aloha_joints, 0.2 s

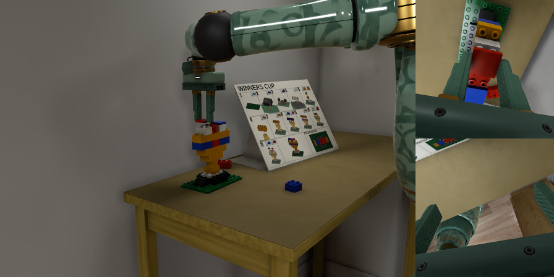R joints 119 46 -92 69 -134 140 151, 543 -361 1188, 0 0 -100, 0 -100 0, 110. L joints 89 44 -79 80 122 -116 -1, 560 301 993, 0 1 -100, 97 26 0, 31. Torso joints 331. Base. Camera -269 876 1134, 80 -57 -19, -58 -81 -2
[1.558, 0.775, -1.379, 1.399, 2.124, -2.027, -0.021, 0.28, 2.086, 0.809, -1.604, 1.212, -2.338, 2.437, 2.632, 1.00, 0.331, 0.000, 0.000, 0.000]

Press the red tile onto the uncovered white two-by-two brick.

[1.541, 0.776, -1.377, 1.403, 2.104, -2.010, -0.028, 0.19, 2.086, 0.809, -1.604, 1.212, -2.338, 2.437, 2.632, 1.00, 0.331, 0.000, 0.000, 0.000]
